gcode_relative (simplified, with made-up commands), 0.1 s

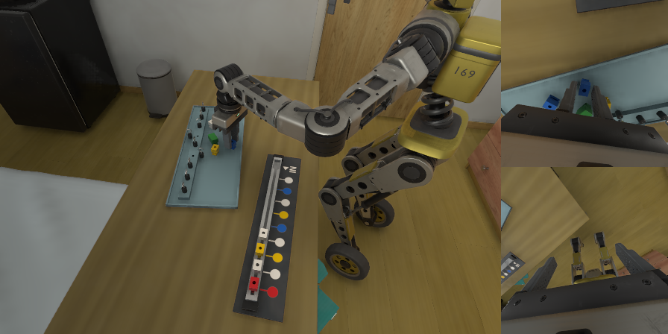R 341 -16 300, 0 0 -100, 0 -100 0, 110. L 407 468 32, 0 1 -100, -8 100 1, 28. Base. Camera -30 984 641, 39 -56 -73, -81 -59 1

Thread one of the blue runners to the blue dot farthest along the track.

T2 G91 G1 X0.0 Y0.0 Z0.4 A0.0 B0.0 C0.0 S0.0
